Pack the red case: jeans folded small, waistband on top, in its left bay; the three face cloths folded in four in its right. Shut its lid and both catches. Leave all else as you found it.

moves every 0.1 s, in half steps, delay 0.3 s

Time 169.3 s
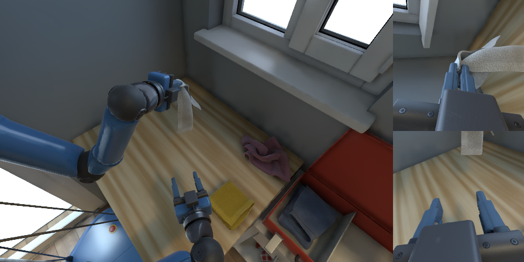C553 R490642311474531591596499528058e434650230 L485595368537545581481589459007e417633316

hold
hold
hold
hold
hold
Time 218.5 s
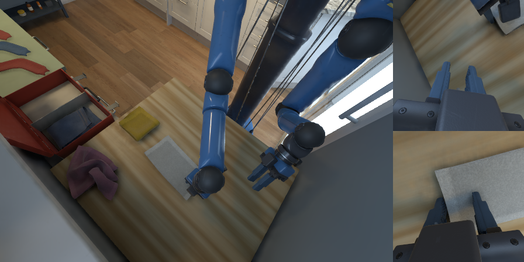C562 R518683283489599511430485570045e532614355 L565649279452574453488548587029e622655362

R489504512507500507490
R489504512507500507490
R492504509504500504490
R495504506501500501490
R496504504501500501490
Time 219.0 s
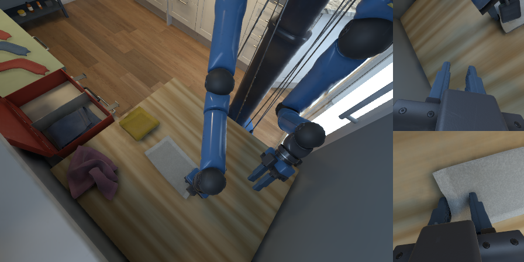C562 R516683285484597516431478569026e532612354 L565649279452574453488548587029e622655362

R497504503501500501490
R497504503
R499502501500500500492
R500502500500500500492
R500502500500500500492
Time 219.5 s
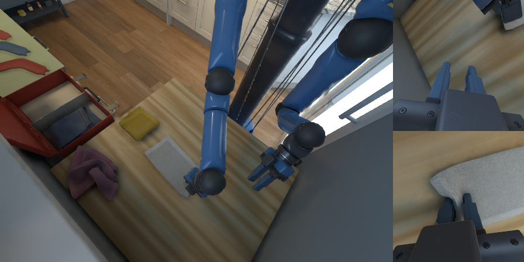C562 R515683286483597517431476568016e532612354 L565649279452574453489548587029e621655362

hold
hold
R500504500500500500495
R500504500500500500495
R500504500500500500495
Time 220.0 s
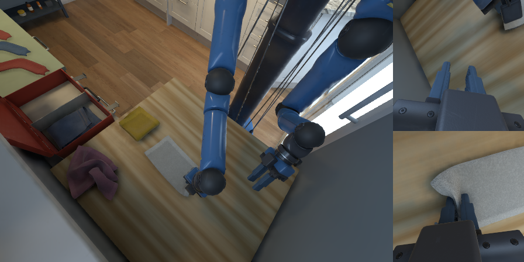C562 R515683285483597517431476568010e532612354 L565649279452574453489548587029e621655362

hold
hold
hold
hold
hold
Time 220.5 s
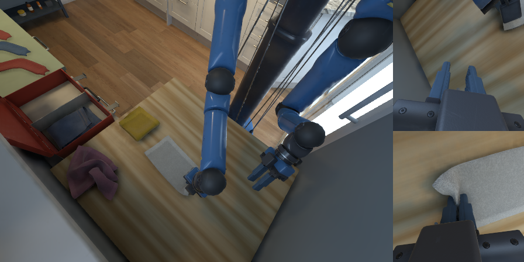C562 R515683285482597517432475569008e532612354 L565649279452574453489548587029e621655362

hold
R500490500496500496500
R497470503490500493500
R491454508483498492500
R485442511478498491500
R480442520475498489500
R475446526474498487500
R468456533474500487500
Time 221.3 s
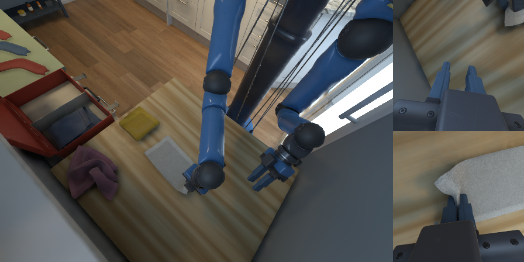C562 R513675286486599508430485570007e530624363 L565649278452574453489548587029e621655362

R467466534477500490500
R480480522484498494500
R495492509
hold
R501500499
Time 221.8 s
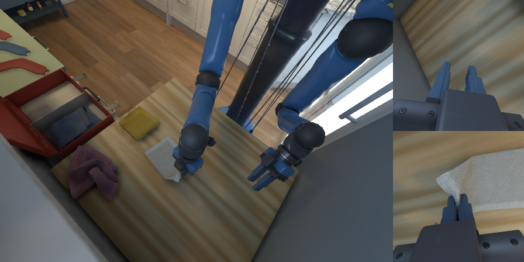C562 R506664294496599485429508570007e526635376 L565649279452574453489548587029e621655362

hold
hold
hold
R497498503497500497500
R481494518490500491500
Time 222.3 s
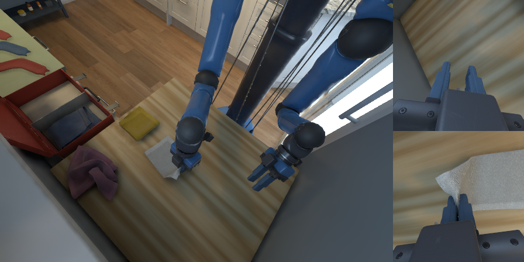C562 R506663294496599484429509570007e526635376 L565649278452574453489548587029e622655362

R465490536482498484500
R457494545479498481500
R456500546480498480500
R459510543482498478500
R460518539483498477500
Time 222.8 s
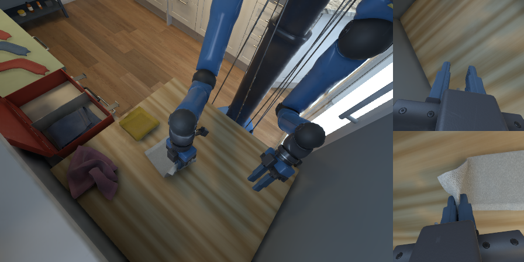C562 R501662300504597475430521568007e522640384 L565649278451574453489548587029e622655362

R461528538487496475500
R465536536493496475500
R468544533494496473500
R472546529497496473500
R479540521499496477500
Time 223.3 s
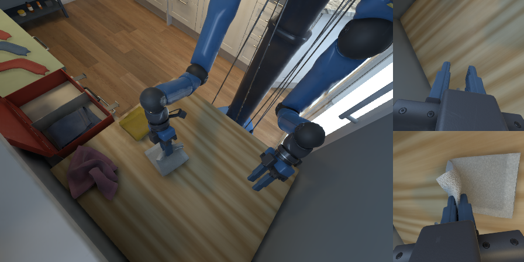C562 R490667311525589462435545562007e515645396 L565649279451574453489548587029e622655362

R487530515500496482500
R493518507499498489500
hold
R500498500500500500500
hold
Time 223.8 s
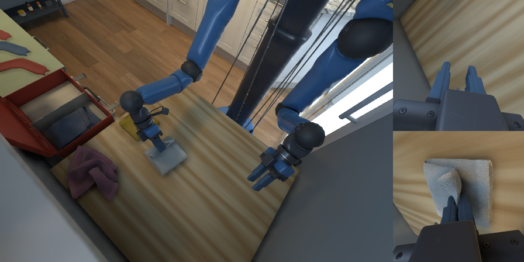C562 R484677317544581462444558558007e510644399 L565649279452574453489548587029e622655362

hold
R500500500501500501513
R500498500504500504500
R500498500509500511500
R499500501514500518500
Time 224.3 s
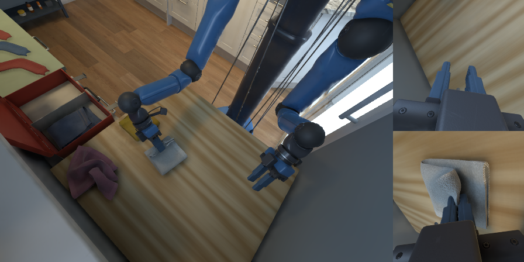C562 R484677317544581462444558558006e510644399 L565649279452574453489548587029e622655362

R496502504517500520500
R492504509517500520500
R488504513517500520500
R483504519518500522500
R480504520518500519500
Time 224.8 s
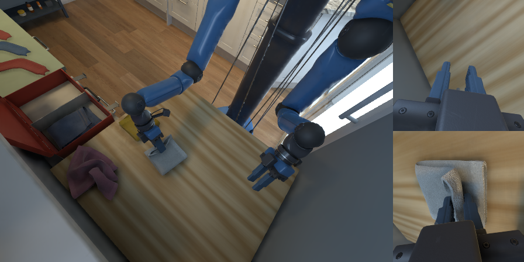C562 R483678318533590472437543564020e512644396 L565649279452574453489548587029e622655362

R479502521515500516500
R477498523512500513500
R476494524508500509500
R477484523
R479476521
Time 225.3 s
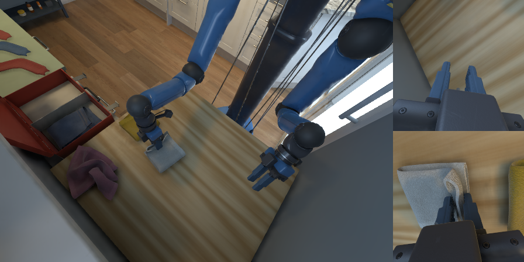C562 R478679323516598486431521569020e513643394 L565649279452574453489548587029e622655362

R487482512
hold
hold
hold
R501498501
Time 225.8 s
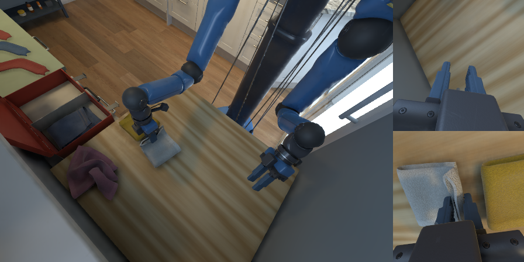C562 R473675328513598488430518570020e511643395 L565649279452574453489548587029e622655362

R499492501497500503504
R496480499493498510500
R493468496488498516511
R490458493483498522500
R487452491482498527504
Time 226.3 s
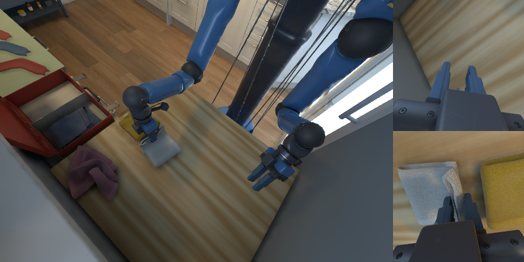C562 R473673328510599486429517569022e512643395 L565649279452574453489548587029e622655362

R482450487483498531500
R479452481486500531505
R476454476486500531500
R476458476487500529500
R478468480490500523500
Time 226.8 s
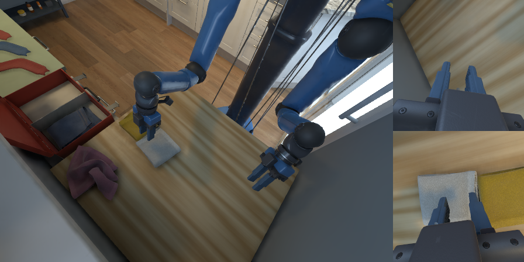C562 R468660325486595472425508566040e516646398 L565649279452574453489548587029e622655362

R485480487492500515500
R493490493
R499498499499500501503
R500500500500500500500
hold
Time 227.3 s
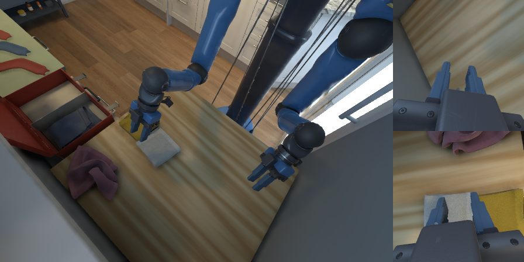C562 R464653320469588464424500565040e517646397 L565649279452574453489548587029e622655362

hold
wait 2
R492500500502494504500
R483502501503486508500
R475504501504478514500
R470508500505474518500
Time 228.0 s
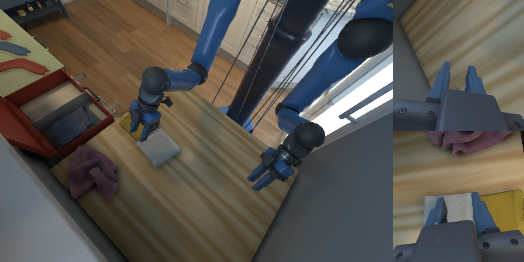C562 R464653320469588464424500565043e517646397 L565649279452574453489548587029e622655362

R467508500507472519500
R466508502507472519497
R466508502507472519497
R469510502507472519497
R468510503507472519500
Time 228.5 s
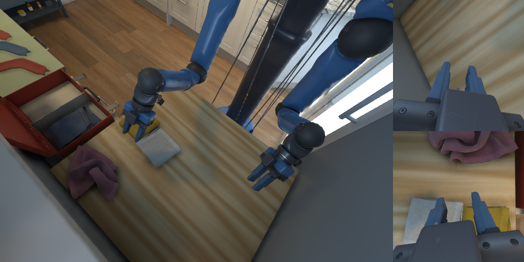C562 R457655320465586462414486549043e516646398 L565649279452574453489548587029e622655362

R468510503505472518500
R466510502505472518500
R467510500507472519500
R468510503507472519500
R468512503508474521500
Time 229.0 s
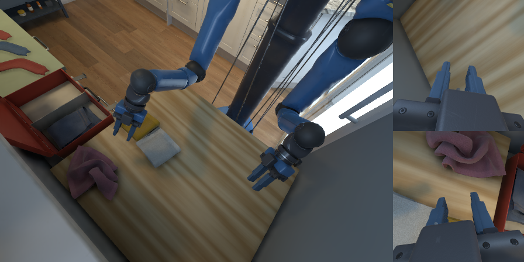C562 R447658321461581457408466520040e514647402 L565649279452574453489548587029e622655362

R468512503508476521500
R468512503510476522500
R468514503510474522500
R466514505510474522497
R465514503508476524500
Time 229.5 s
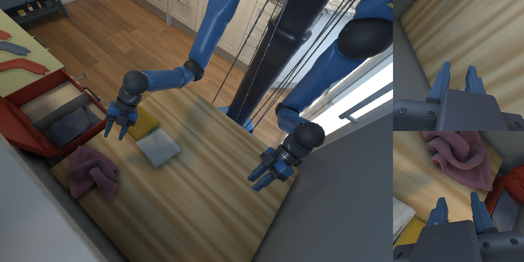C562 R437661322457577452414449494040e513647403 L565649279452574453489548587029e622655362

R465516503508476524500
R466516505510476522500
R469516505510476522500
R469518505510476522500
R469518505508476521500
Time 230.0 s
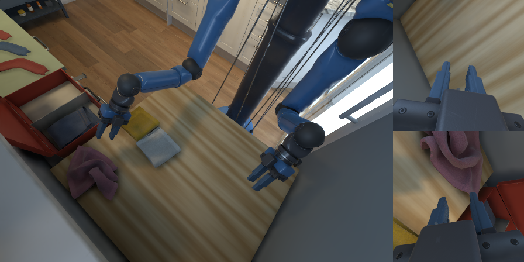C562 R428666323453572449432434469037e511647405 L565649279452574453489548587029e622655362

R472514504505480518500
R480512504506486514500
R490506502503492508500
hold
hold
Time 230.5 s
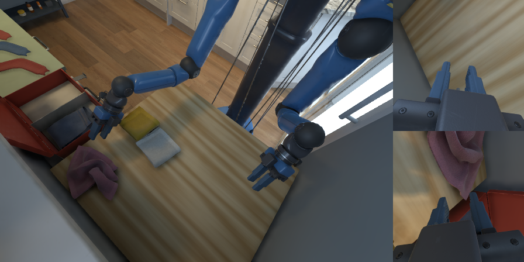C562 R420670324452567444453426451037e509646406 L565649279452574453489548587029e622655362

hold
hold
R490514496499494501500
R480528493497488503497
R475532489496486502500
R476526482496488502500
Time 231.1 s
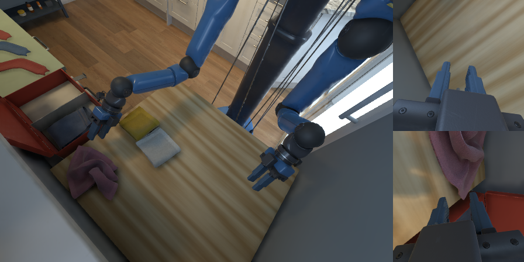C562 R419671324451567444456425450037e509647407 L565649279452574453489548587029e622655362

R477520474499492501500
R480516474
R489508482
hold
hold
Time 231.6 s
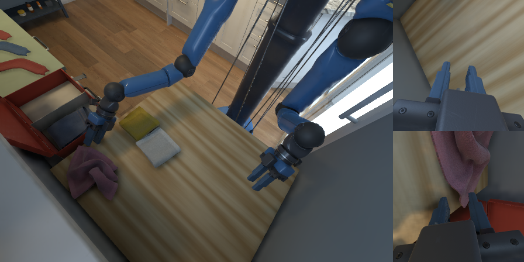C562 R412678319456564437463423447034e502642403 L565649279452574453489548587029e622655362

hold
hold
R500502500
hold
R499502499
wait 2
R502504491
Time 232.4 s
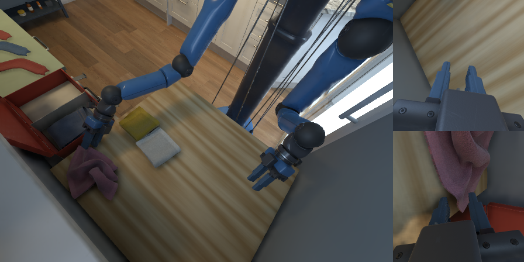C562 R411679318456564437463423447033e501642403 L565649279452574453489548587029e622655362

R503504481
R498504472
R490504467
R484502467
R481498473
R483492483
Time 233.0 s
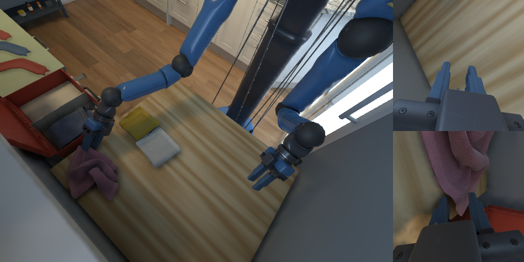C562 R411679314456564437463424447033e499640399 L565649279451574453488548587029e622655362

R487486494
R494486500
R499492501
hold
hold
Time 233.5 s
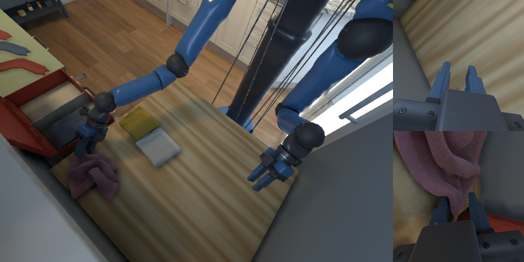C562 R407677309456565437463424447034e495636396 L565649278452574453489548587029e621655362

R501500499500494500500
R501498499500486500500
R500498497500478500500
R500498494500472500500
R497496495500470500500
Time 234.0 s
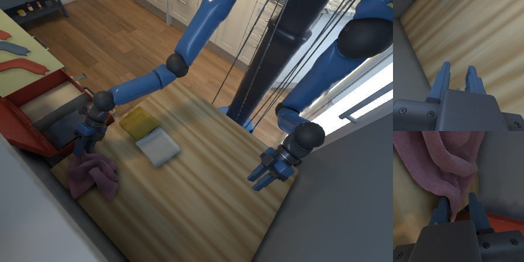C562 R408677309458564436465424446034e494636396 L565649278452574453489548587029e621655362

R497498495500470500500
R493498496500470500500
R491498495500470500500
R490496496500474500500
R493498499500482500500
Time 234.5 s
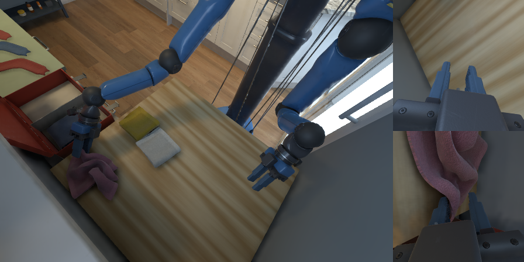C562 R407677308476564427480424439034e485628395 L565649279452574453489548587029e622655362

R497498500500490500500
R500498500
hold
hold
R500502503500500500492
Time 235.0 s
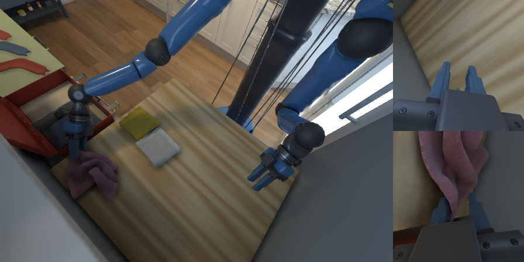C562 R405676307490564424491423436034e477619392 L565649279452574453489548587029e622655362

R500506506500500500483
R502508507
R502506507500500500466
R502506507
R502504507
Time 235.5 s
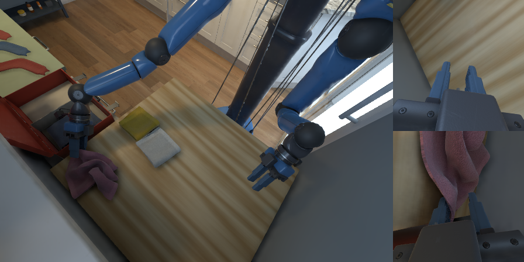C562 R405677308490564424491423436022e477619393 L565649279452574453489548587029e622655362

hold
R500500500
hold
hold
hold
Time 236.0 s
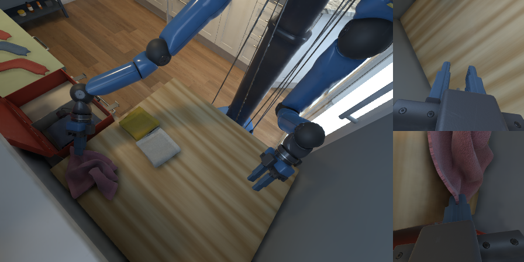C562 R405678309490564424491423436002e478620394 L565649279452574453489548587029e621655362

R500496500e500494500 L500494500
R500482500e500482500 L500482500e500482500
R500464500e501470501 L500466500e499466499
R501454501e503464503 L501454501e498460496
R501454501e503464503 L501452501e498460496
R500460503e501462501 L500460500e500460500
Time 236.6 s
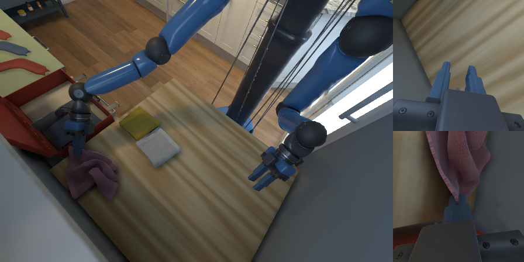C562 R405674309490564424491423436002e478617394 L565645278452574453489548587029e621652362

R500474500e499460499 L500474500e505464507
hold
hold
hold
hold
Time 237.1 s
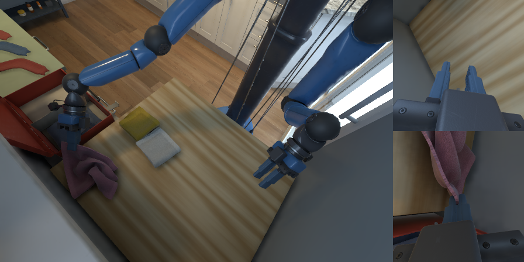C562 R405666309489564424491423436002e478607394 L565636279452574453489548587029e622642362

hold
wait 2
R504482501497504500500 L495496503502500504503
R510462501494508500500 L489492506500498508505
R518446500493512502500 L486488509499498513500
R524434500493516502500 L484486512499498516504
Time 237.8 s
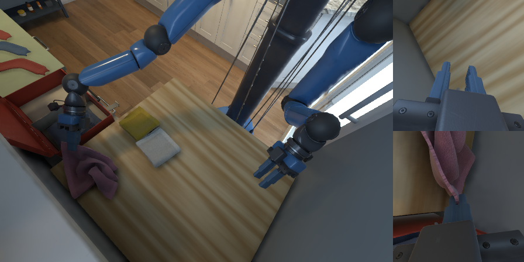C562 R405665309489564424491423436002e479610394 L565636279451574453488548587029e622643362

R527428500492518500500 L481484512501496517500
R528428498490516502500 L480484514501496517500
R530432497490516502500 L478486513500498518500
R530434497490516502500 L478488513500498518504
R532434497490516502500 L480488514500496518500
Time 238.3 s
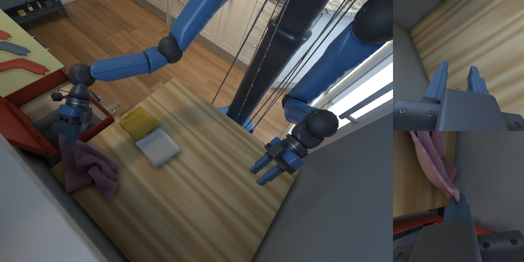C562 R411649309478559422484419443002e492622399 L560633281443567452480545587035e623643366

R534436498492516503500 L478488515501496517500
R537436498493516502500 L477488517501498517500
R538438496496516502500 L478490515500498518504
R541438496496516502500 L478492515500498518500
R541438496495516503500 L480494517501496517500
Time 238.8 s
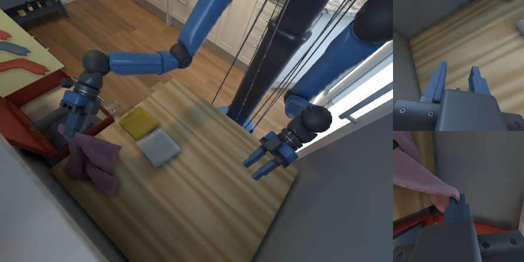C562 R420631309464552423478415452002e501628400 L554630285434557451470540586039e627642371

R544440496495516503500 L478494518501496517500
R547442496496516502500 L478494518501498517503
R548442494496516502500 L477494520501500517500
R549444496496514502500 L477498520504502517500
R549450496496514502500 L477498520505502518500
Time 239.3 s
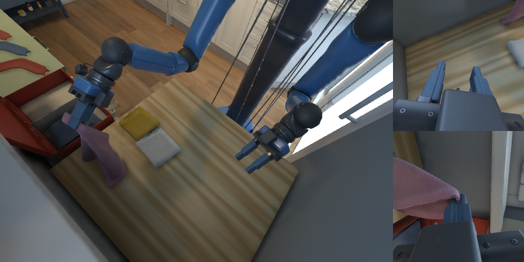C562 R432615307452548427474412460002e507630398 L548628290427546449461534586046e632641376

R552454496496516502500 L476498521505502518503
R554458497497518503500 L476498521504504517500
R555460498499518501500 L476496521504504517500
R557464500499516499500 L476498524505502515500
R558466501499516499500 L475498526505502515500
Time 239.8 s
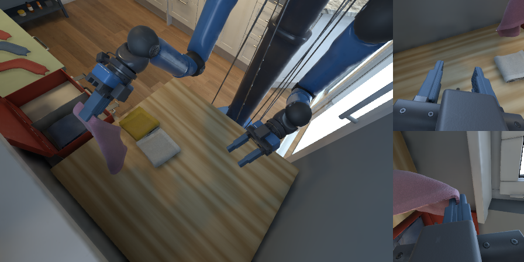C562 R446601306440545433470411467002e514630392 L542627296420535452458524587049e637639379

R561468501500516500500 L476498524505502518500
R564470501500518500500 L476500524505502518504
R565472502501518499500 L475500526504502517500
R568474502501516499500 L475500526504504517505
R570476503500518500500 L475502526507504517500
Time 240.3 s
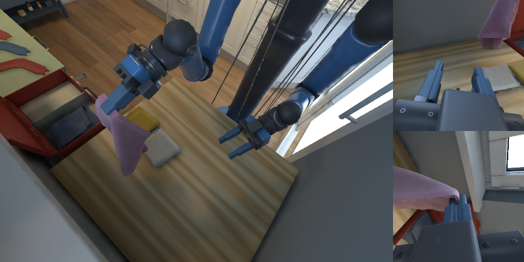C562 R462591306430544443465410472002e522628384 L535627302414525455456513589049e642638379

R570480503500518500500 L475502526505502515506
R560484502501514499500 L480502522504502514500
R544488502500510497500 L485502516502502510500
R523494502 L491502510
R506498500500502500500 L496500504501500501500
